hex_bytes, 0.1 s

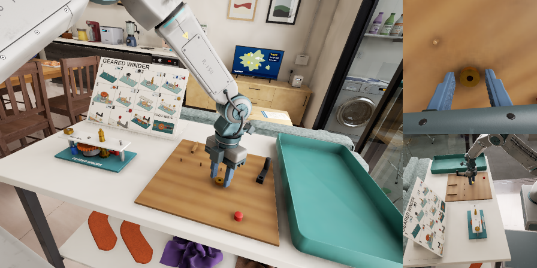R 92 376 454, 0 100 -1, 68 0 -73, 41. Camera 406, 4 46 89, 100 -10 0

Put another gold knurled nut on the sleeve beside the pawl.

7FC80080B800800800A16
